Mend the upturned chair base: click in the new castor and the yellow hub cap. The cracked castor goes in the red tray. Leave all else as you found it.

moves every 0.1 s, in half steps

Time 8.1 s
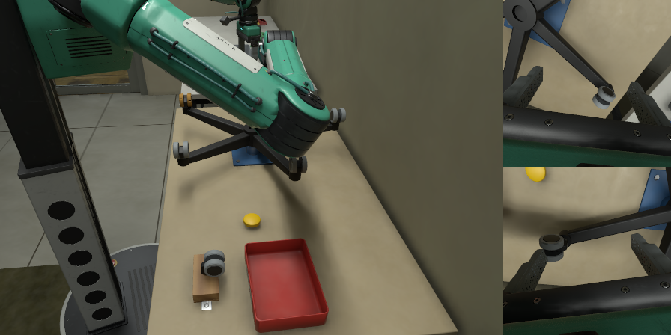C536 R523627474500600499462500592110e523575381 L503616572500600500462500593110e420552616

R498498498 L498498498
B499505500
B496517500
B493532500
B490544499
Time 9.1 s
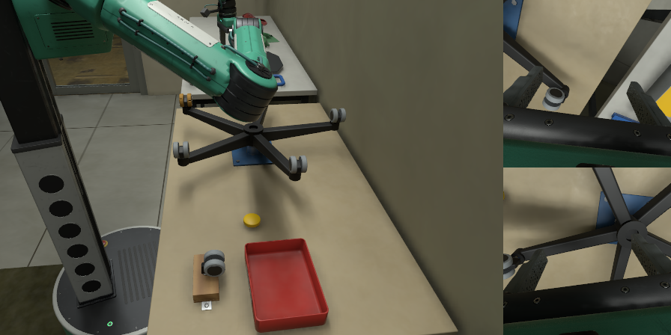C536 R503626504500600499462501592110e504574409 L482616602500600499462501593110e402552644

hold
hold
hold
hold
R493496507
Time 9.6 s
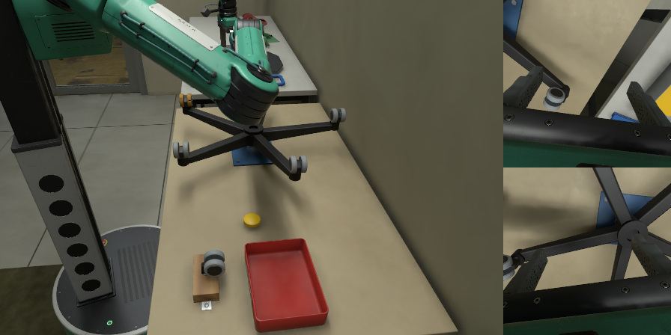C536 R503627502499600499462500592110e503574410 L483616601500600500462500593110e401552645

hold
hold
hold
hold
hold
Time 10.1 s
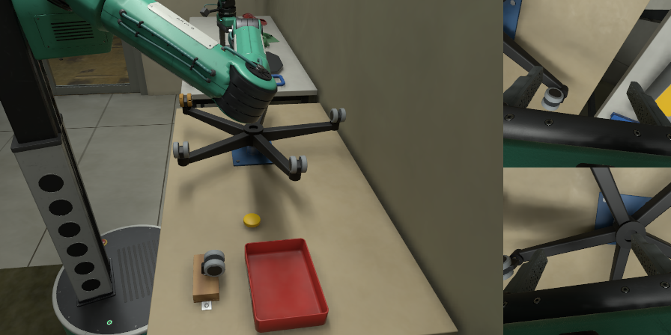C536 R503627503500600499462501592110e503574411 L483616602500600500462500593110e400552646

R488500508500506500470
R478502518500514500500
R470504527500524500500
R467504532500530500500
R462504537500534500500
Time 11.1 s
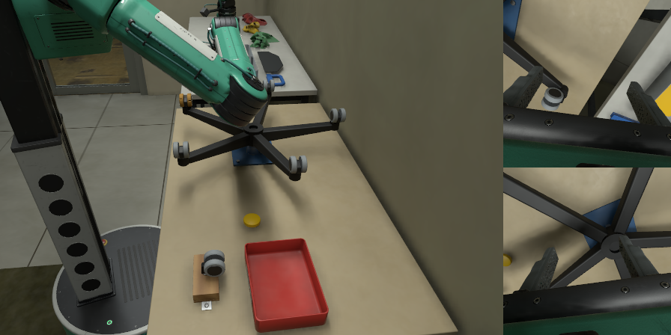C536 R485630521500600500514500599080e499586429 L483616602500600500462500593110e400552646

R460506539500534500500
R457506540500536500500e494510550
R457506540500536500500e497506548
R460504539502536500500e497502548
R458506538502534500500e497502548
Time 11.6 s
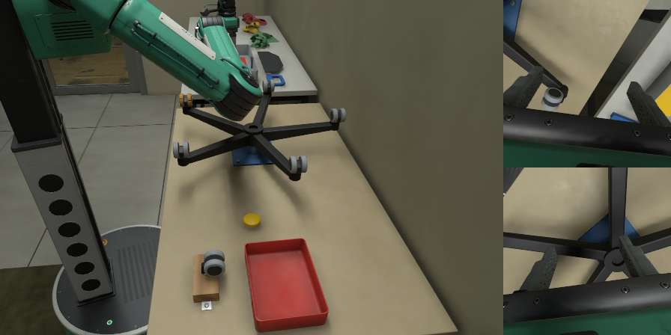C536 R475632532500600500546500589080e497590442 L483616602500600500462500593110e400552646

R460504539500534500500e490508549
R458506538500536500500e484512550
R458506538500536500500e492500549
R460506537502536500500e489502547
R460506539502536500500e478512547
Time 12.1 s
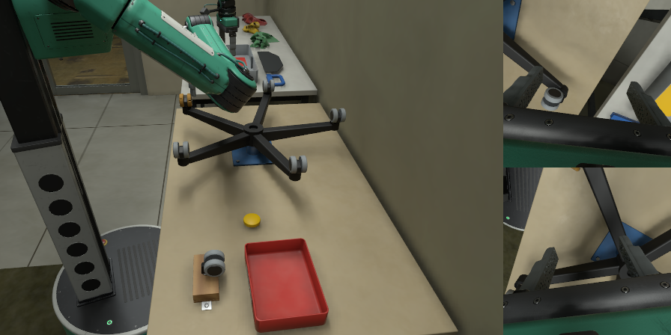C536 R464634543500600500573500568080e494591455 L483616602500600500462500593110e400552646

R458506538500536500500e484502550
R458506538500536500500e486498550
R460504539502536500500
R458506538502534500500e478504547
R458506538500534500500e484494550
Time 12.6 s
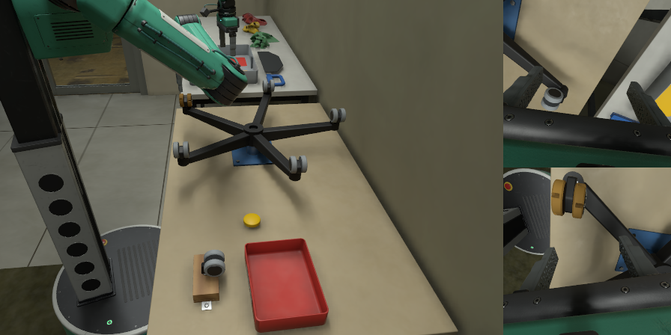C536 R452636554500600500591500541080e488593468 L483616602500600500462500593110e401552646

R460504537500536500500e478500549
R462504535500534500500e469510541
R465504532500530500500e476502538
R473502525502524500500e487492532
R480502516502516500500e496490522
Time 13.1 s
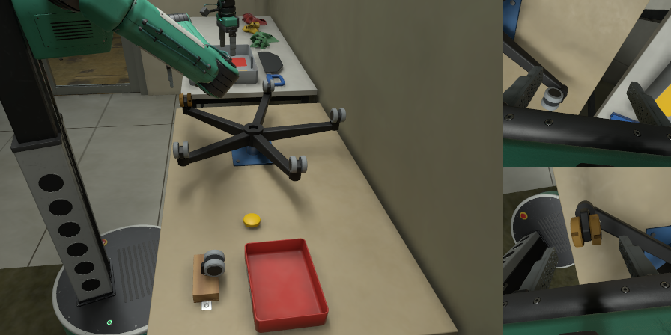C536 R444638564500600500599500514080e482593479 L482616602500600500462500593110e401552646

R491500506
R496498499
hold
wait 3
R497498495
hold
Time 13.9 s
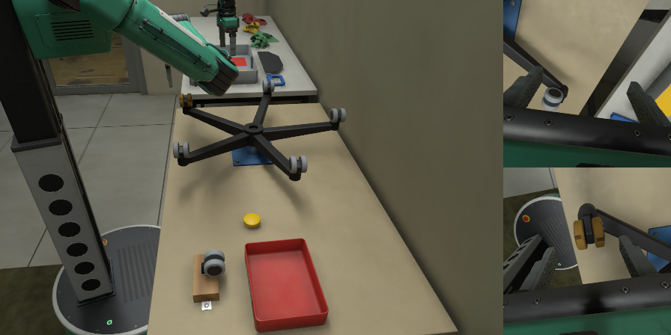C536 R443638564500600500599500512080e482592480 L483616602500600500462500593110e401552646

hold
hold
R500514500500502498488
R502532502
R501546504
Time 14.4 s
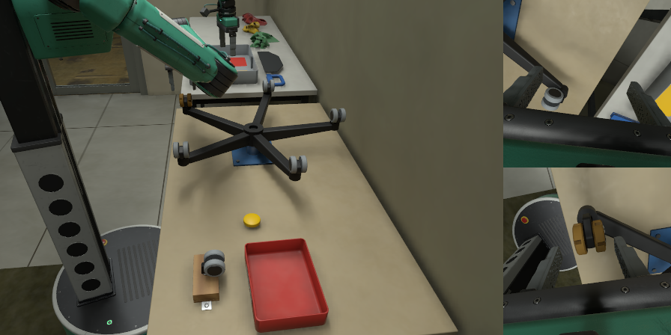C536 R443642565500600500599500512068e481593480 L483616602500600500462500593110e401552646

R503552505500502500500
R502554502
R500550498
R500542498
R500532498
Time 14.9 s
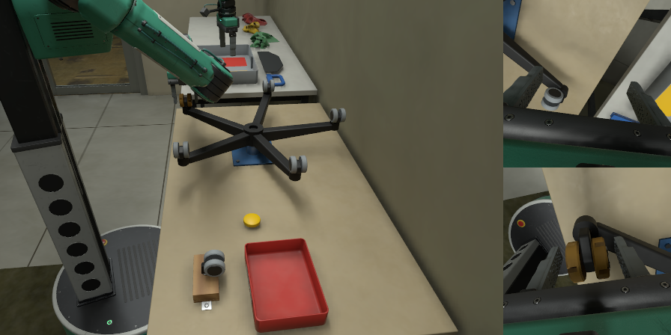C536 R444655565500600499599500511068e478596479 L483616602500600500462500593110e401552646

R498516498
hold
hold
R498498498500500500461
hold
